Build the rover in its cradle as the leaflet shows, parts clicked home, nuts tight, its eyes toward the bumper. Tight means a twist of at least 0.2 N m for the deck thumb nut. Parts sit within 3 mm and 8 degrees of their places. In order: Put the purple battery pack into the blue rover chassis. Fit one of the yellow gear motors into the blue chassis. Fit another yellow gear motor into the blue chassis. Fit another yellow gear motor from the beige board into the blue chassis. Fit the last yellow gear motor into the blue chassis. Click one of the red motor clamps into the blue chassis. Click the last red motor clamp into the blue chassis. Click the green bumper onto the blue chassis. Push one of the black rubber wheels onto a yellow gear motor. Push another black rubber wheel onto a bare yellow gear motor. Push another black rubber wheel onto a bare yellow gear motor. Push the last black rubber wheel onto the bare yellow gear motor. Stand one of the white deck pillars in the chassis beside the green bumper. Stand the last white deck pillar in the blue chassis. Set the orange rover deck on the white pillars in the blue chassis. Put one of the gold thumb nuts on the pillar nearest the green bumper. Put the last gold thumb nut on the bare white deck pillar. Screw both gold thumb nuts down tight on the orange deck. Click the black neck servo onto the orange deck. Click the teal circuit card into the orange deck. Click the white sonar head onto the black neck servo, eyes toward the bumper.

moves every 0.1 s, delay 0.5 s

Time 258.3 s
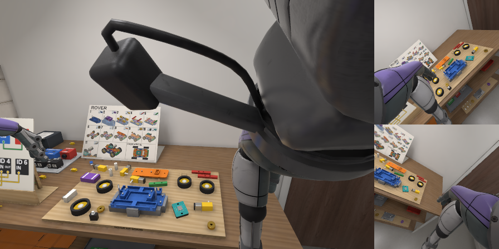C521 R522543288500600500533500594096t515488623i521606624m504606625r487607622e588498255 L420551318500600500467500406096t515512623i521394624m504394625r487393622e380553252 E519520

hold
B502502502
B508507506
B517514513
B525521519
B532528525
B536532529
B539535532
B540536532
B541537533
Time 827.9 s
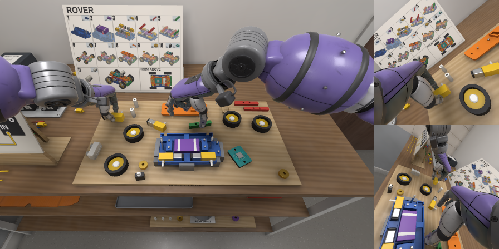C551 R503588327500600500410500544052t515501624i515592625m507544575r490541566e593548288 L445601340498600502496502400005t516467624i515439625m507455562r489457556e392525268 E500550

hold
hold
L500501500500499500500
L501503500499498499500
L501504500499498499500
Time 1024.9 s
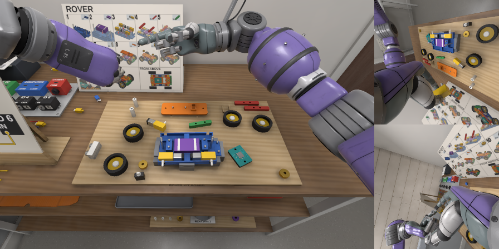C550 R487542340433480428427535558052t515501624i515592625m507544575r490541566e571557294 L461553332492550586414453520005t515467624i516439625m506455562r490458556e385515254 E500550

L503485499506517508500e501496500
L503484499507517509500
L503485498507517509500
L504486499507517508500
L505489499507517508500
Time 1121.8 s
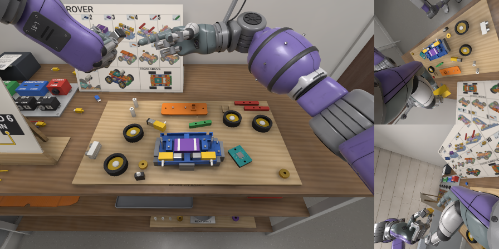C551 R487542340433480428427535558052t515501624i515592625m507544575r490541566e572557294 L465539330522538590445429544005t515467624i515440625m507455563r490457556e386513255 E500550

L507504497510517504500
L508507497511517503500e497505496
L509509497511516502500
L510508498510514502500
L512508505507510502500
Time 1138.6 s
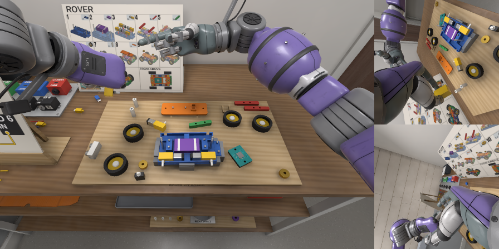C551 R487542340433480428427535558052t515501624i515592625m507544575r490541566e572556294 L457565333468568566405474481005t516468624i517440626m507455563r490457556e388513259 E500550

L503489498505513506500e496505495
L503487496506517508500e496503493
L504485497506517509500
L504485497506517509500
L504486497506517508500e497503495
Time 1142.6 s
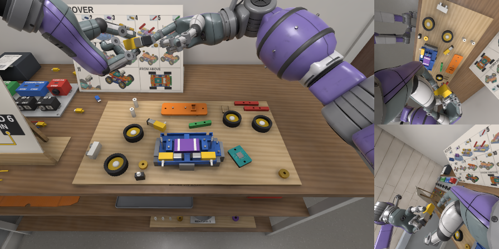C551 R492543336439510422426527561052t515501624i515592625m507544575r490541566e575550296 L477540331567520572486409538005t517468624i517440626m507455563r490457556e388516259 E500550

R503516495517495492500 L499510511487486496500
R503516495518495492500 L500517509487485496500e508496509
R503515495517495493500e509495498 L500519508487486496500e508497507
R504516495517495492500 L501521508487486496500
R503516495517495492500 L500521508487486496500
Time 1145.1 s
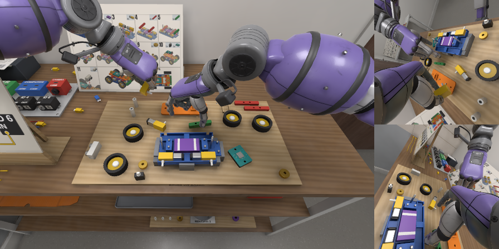C551 R503587326500600500410500544052t515501624i515592625m507544575r490541566e592549288 L473583354500591542407485532005t516468624i517440626m507455563r490457556e411522287 E500550

L499521513487486497500
L498521512488487497500
L498521510491490497500
L499520506494493498500
L500513503
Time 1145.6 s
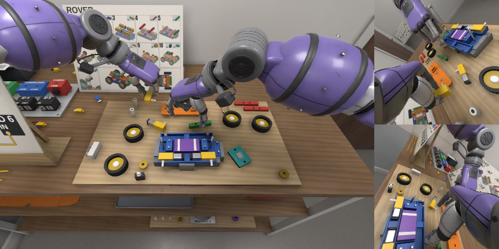C551 R503588326500600500410500544052t515501624i515592625m507544575r490541566e592549288 L472594359499598522401496512005t516468624i517440626m507455563r490457556e417529291 E500550

hold
hold
Lt504473489
L500498500500499500500
L501489498500496500500
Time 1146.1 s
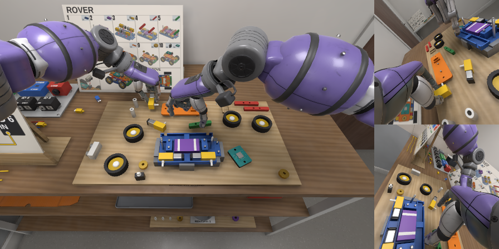C551 R503588326500600500410500544052t515501624i515592625m507544575r490541566e592549288 L472606363502600502400502491005t516468624i517440626m507455563r490457556e429540296 E500550

L503479496500493500500e482479495
L507476493500487500500
L509479490500483500500
L506483488500481500500
L501486487500480499500
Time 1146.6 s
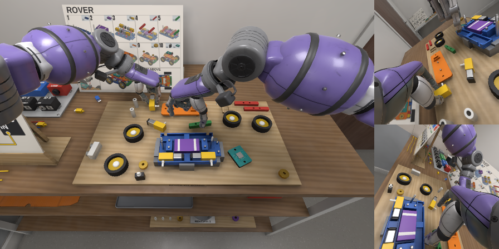C551 R503588326500600500410500544052t515501624i515592625m507544575r490541566e592549288 L472605363502600502401502489005t516468624i517440626m507455563r490457556e427538295 E500550

L495490486500480499500e480470486
L489493485500480499500e483472485
L485495485500480499500e482477483
L482497485500480500500e482484483
L481498485500480500500e485482483
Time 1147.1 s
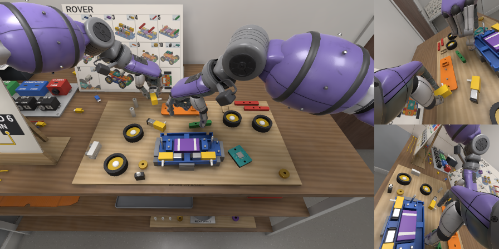C551 R503587326500600500410500544052t515501624i515592625m507544575r490541566e592549288 L475594358501600503408502460005t516468624i517440626m507455563r490457556e415524290 E500550

L480498485499480500500e487483484
L480500486499480500500e487490485
L480502487500480500500e482504484
L481505490500480500500e479516484
L480507492500479500500e479525485
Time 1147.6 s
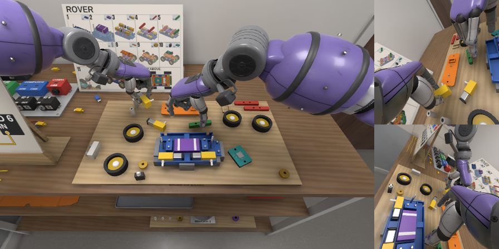C551 R503587326500600500410500544052t515501624i515592625m507544575r490541566e592549288 L467592350501600504428503430005t516468624i517440626m507455563r490457556e406512281 E500550

L480510493500479500500e481528486
L479512494500480500500e484527488
L479512495500480500500
L479513495500480500500
L480513494501480500500
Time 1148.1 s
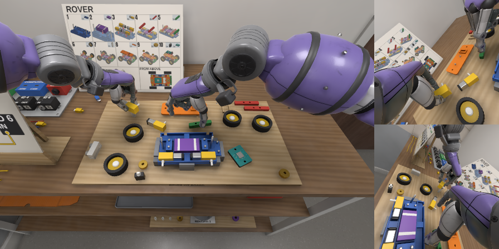C550 R503587326500600500410500544052t515501624i515592625m507544575r490541566e592549288 L458593344500600503454503411005t516468624i517440626m507455563r490457556e399512274 E500550

L481513494501481500500
L485515496500485500500
L490517497500490500500
L495511499500495500500
hold
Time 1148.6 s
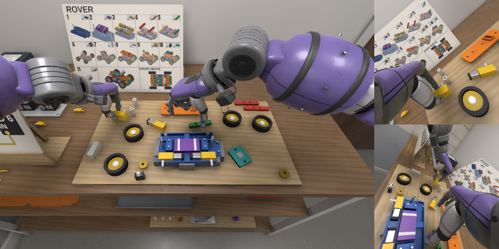C551 R503587326500600500410500544052t515501624i515592625m507544575r490541566e592549288 L446600341499600503493503400005t516468624i517440626m507455563r490457556e391525267 E500550

L500500500
hold
hold
L500502500
L501503500499501500500
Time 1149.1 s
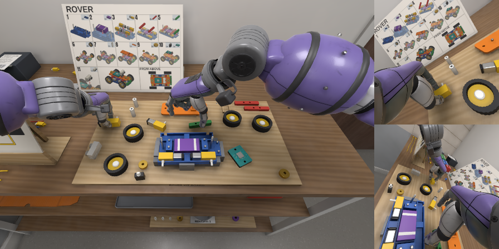C550 R503587326500600500410500544052t515501624i515592625m507544575r490541566e592549288 L441606339499600504509504400005t516468624i517440626m507455563r490457556e391529267 E500550

L501503500499502500500
L500503500499502500500
hold
L500501500
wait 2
R500494503495501503500 Lt502486496i502515495
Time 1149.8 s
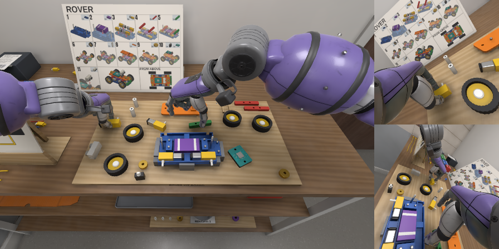C551 R503587326500600500410500544052t515501624i515592625m507544575r490541566e592549288 L441607339499600503507503400005t516468624i517440626m507455563r490457556e391529267 E500550

R500488505489503505500 Lt501500500i500501500
R500484508485505507500e496493504 L500500500t500501500i500499500
R500483508484505507500 Lt500501500i500499500
R500482508483505507500 L499500500t500501499i500498499
R500481507483505508500 L500499500t500502500i500498500
R500481507483505508500 L500498500t499507500i499492499m500501504r500501504
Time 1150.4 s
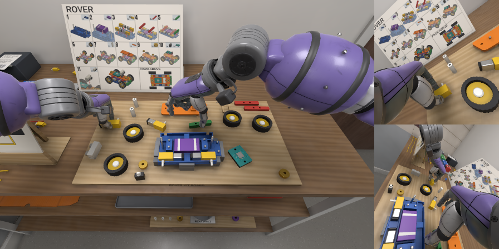C550 R503586327499600498410500544052t515501624i515592625m507544575r490541566e592548288 L441607339499600502507502400005t516468624i517440626m507455563r490457556e391529268 E500550

R500482506483504508500 L500496500t499505500i499494499m500500506r500502506
R501482506483505507500 L500494500t499503500m500500507r500503507
R501483506483505507500 L501491500499500500500t499500500i499499500m500500506r500501506
R501483506483505508500 L501490500m500501505r500500504e500492500
R501484505483505508500 L501489500499500500500r500500503
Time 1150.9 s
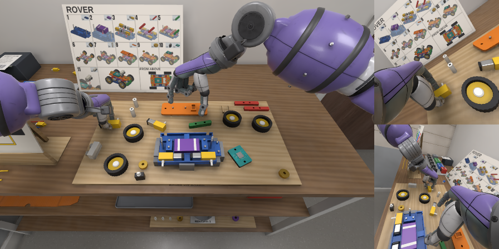C551 R502577329485594470414503552052t515501624i515592625m507544575r490541566e589546290 L441607339499600502507502400010t516471624i517437626m507455563r490457556e391529267 E500550

R500483505483505508500 L501490499499500499500
R500482505483505507500 L501491499m500500501r500500501
R500483505484505507500e495497503 L500495500499500500500
R500483505484505507500
R501484505483505508500
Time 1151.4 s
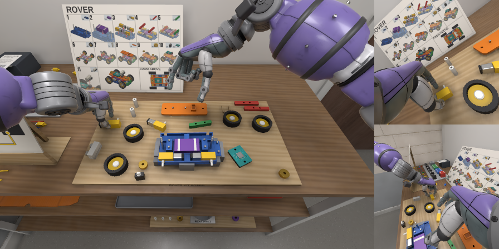C550 R502566332468576443419509558052t515501624i515592625m507544575r490541566e585547292 L441603339499600501507501400017t515475624i515431625m507457573r490460565e391526267 E500550

R500485504483505508500
R500484504483505508500
R500483504483505507500
R500484504483505507500
R500484504483505508500
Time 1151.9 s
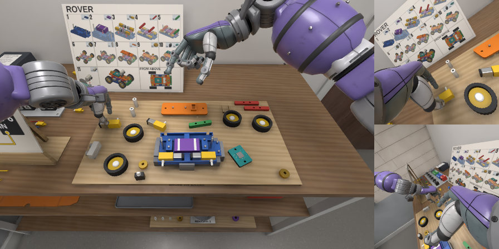C550 R501557333455553429422515561052t515501624i515592625m507544575r490541566e582546294 L442600339500600500507500400016t515475624i515431625m507457574r490460566e391525267 E500550

R500484504483505508500
R500484504483505508500
R499488504483505508500
R499492506483505508500e501507498
R499498507485504506500
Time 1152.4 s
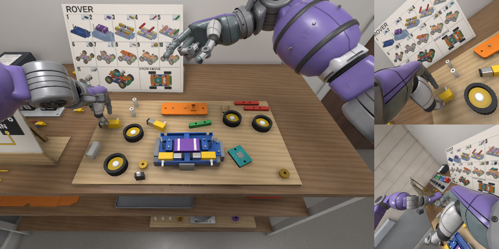C550 R501546335442520421425525562052t515501624i515592625m507544575r490541566e580549294 L442600339500600500506500400016t515475624i515431625m507457574r490460566e391525267 E500550

R499504508489503505500
R498505505494502503500
hold
L500500500
hold
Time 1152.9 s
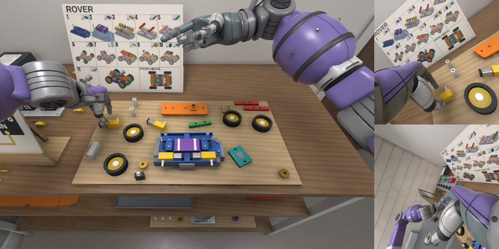C551 R500539338434488425427533559052t515501624i515592625m507544575r490541566e580553293 L442600339500600500506500400016t515475624i515431625m507457574r490460566e391525267 E500550

L500501500
L500507500
L499514500500499500500t500498500i500502500
L499517500t500495500i500504500
L500515500i500504500
L500509500t500496500i500504500
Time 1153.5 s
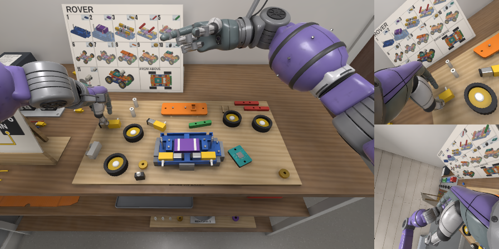C550 R500540340433480428427535558052t515501624i515592625m507544575r490541566e580554292 L442600339500600500506500400016t515475624i515431625m507457574r490460566e391525267 E500550

Lt500496500i500504500
Li500504500
Lt500496500i500505500
Lt500497499i500504499
Lt501486495i502514495m500500498r500500498
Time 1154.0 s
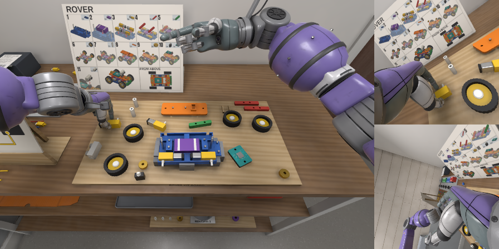C551 R500540340433480428427535558052t515501624i515592625m507544575r490541566e580554292 L442607339500600500507500400010t515471624i515434625m507457574r490460566e392528268 E500550

R498500500 L500499500t502476491i504523490m500500497r500500497
R486502502 L502490499500503501500t503473489i505526489m500500497
R473504504 L503481499500507503500t503473489i505526489m500500497r500500497
R469505500 L505479499500512506500m500500497r500500497e500486499
R475506497 L507484498499516507500m500500497e502485502
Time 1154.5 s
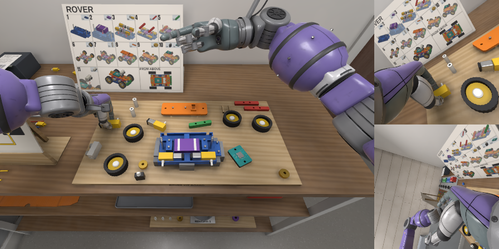C551 R500540340433480428427535558052t515501624i515592625m507544575r490541566e580554292 L441607339500600500507500400006t515469624i515438626m507457574r490460566e391529268 E500550

R486504497 L510485497499518508500m500500497r500500497e503488502
R495502499 L509485497499518508500e503490501
L509485497499518509500m500500497r500499497
L508487497499518509500
L508486497500518508500i505526488m500500497r500499498
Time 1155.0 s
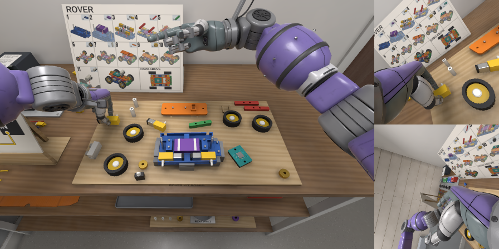C551 R490542340433480428427535558052t515501624i515592625m507544575r490541566e573556294 L443601339494600500495500400004t515467624i515439625m507457569r490460561e392524267 E500550

L508485497500517508500
L508485496501518509500e500496499
L508485497503517509500m500499499r500499499
L506486496504517508500
L506485497505517508500
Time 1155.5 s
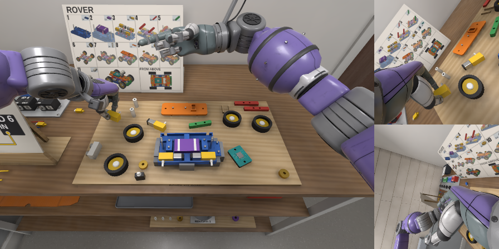C551 R487543340433480428427535558052t515501624i515592625m507544575r490541566e572556294 L447593337479598503463495407004t515467624i515439625m507457565r490459558e393519268 E500550

L506485496506517508500
L506485496506516508500
L505485497506517508500
L505486497506517508500
L505486496506517508500e496502494
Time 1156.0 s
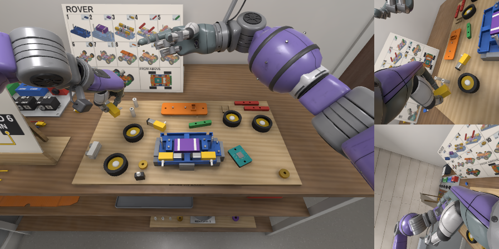C551 R487542340433480428427535558052t515501624i515592625m507544575r490541566e572556294 L450586336468594515439492421004t515467624i516439625m507456563r490458556e392516267 E500550

L505486496506517508500
L505486496505517508500
L505485497506517508500
L505486497506516508500e496502494
L504486497506517508500e495504493
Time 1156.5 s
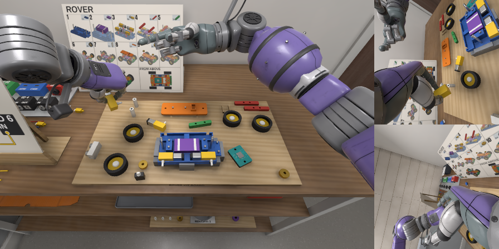C551 R487542340433480428427535558052t515501624i515592625m507544575r490541566e572556294 L453577335462584538418488444005t515467624i516439625m507456563r490458556e391514264 E500550

R500500500 L504486496506517509500
L504486497506516508500
L503492498504510505500
hold
L500500500
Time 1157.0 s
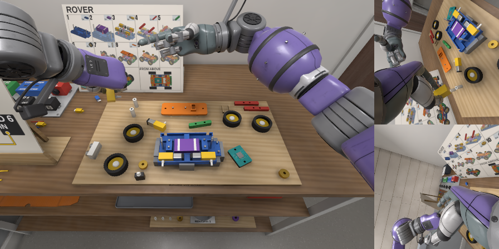C550 R487542340433480428427535558052t515501624i515592625m507544575r490541566e572556294 L456569334465574558407480470005t515467624i516439625m507456563r490458556e388515260 E500550

hold
L500499500500501500500
L501494499502507503500
L503489497504513507500
L504486496506516508500e497504495
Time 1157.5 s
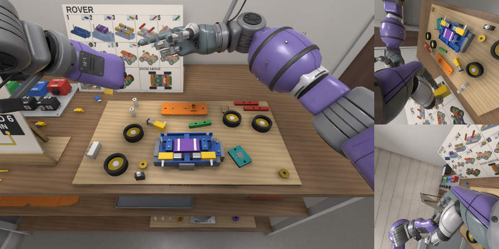C550 R487543340433480428427535558052t515501624i515592625m507544575r490541566e572556294 L457564333470566569405472486005t515467624i516439625m507456563r490458556e388514259 E500550

L504486497506517508500e496504494
L503486498506517508500
L503485498506517508500
L504485497506517508500
L504485498506517508500e498502497
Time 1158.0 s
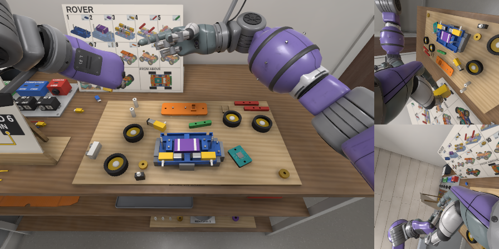C551 R487543340433480428427535558052t515501624i515592625m507544575r490541566e572556294 L458561333475562575406467496005t515467624i516439625m507456563r490458556e387514257 E500550

L503485498506517509500e498503498
L503486498506517509500e499500498
L503486498507517508500
L503485498507517508500
L503485498506517508500
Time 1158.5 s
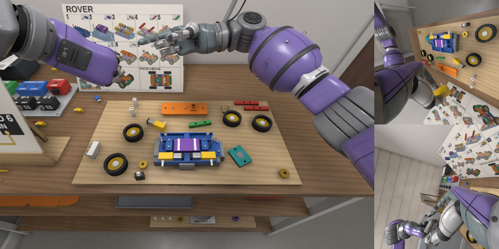C550 R487542340433480428427535558052t515501624i515592625m507544575r490541566e572556294 L461552332494549587416451522004t515467624i516439625m507456563r490458556e385515254 E500550

L503486499506517508500
L503486499506517508500
L503486499506517509500
L504486499506517508500
L505488498507517508500
